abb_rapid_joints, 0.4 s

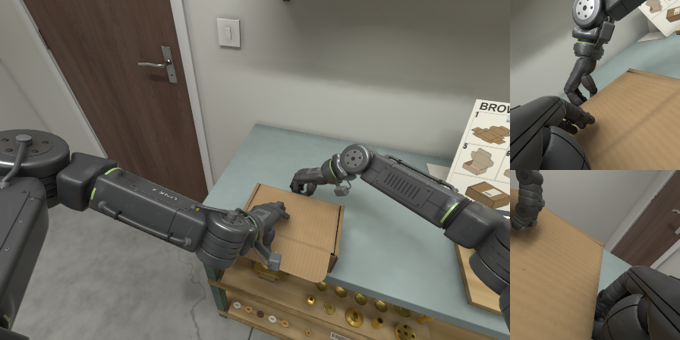R joints 69 30 -78 71 104 -52 -35, 587 -55 45, -10 16 -98, 40 91 10, 0, tips 11 38 102, 20 41 105, 3 44 105, -10 42 102, -23 44 92. L joints 91 35 -113 131 20 -63 104, 438 -1 87, 15 -25 -96, -92 33 -23, 81, tips 13 14 102, 18 -89 104, 3 -93 103, -11 -93 101, -23 -90 84. Torso joints 673. Base. Head 7 42. Camera 138 11 550, 73 10 -67, 13 -99 0
T_ROB_R: MoveAbsJ [69.4,30.2,-78.2,71.5,103.7,-51.9,-35.4], vmax, fine, tool0;
T_ROB_R: g_MoveTo 0.0;
T_ROB_R: Set_thumb [10.6,37.9,102.3];
T_ROB_R: Set_index [19.7,41.1,105.2];
T_ROB_R: Set_middle [3.1,43.6,105.1];
T_ROB_R: Set_ring [-10.2,42.0,102.2];
T_ROB_R: Set_little [-22.6,43.8,91.8];
T_ROB_L: MoveAbsJ [91.1,34.7,-113.4,131.4,20.1,-62.5,104.3], vmax, fine, tool0;
T_ROB_L: g_MoveTo 80.6;
T_ROB_L: Set_thumb [12.9,13.9,101.8];
T_ROB_L: Set_index [17.6,-88.8,104.3];
T_ROB_L: Set_middle [3.1,-92.9,103.4];
T_ROB_L: Set_ring [-10.7,-92.7,100.8];
T_ROB_L: Set_little [-23.2,-90.1,84.1];
Set_torso [673.0];
Set_base [0.0,0.0,0.0];
Set_head [7.4,42.0];

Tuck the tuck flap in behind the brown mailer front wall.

T_ROB_R: MoveAbsJ [69.3,30.1,-78.0,71.4,103.6,-52.0,-35.4], vmax, fine, tool0;
T_ROB_R: Set_thumb [10.3,38.9,101.5];
T_ROB_R: Set_index [19.6,40.7,105.1];
T_ROB_R: Set_middle [3.5,42.8,105.1];
T_ROB_R: Set_ring [-10.2,42.6,102.2];
T_ROB_R: Set_little [-22.7,44.5,91.8];
T_ROB_L: MoveAbsJ [80.0,37.6,-116.7,132.0,-14.2,-65.9,111.6], vmax, fine, tool0;
T_ROB_L: g_MoveTo 70.9;
T_ROB_L: Set_thumb [12.9,8.3,103.8];
T_ROB_L: Set_index [17.6,-84.8,104.9];
T_ROB_L: Set_middle [3.0,-86.3,104.9];
T_ROB_L: Set_ring [-10.7,-87.3,102.1];
T_ROB_L: Set_little [-23.3,-85.2,87.6];
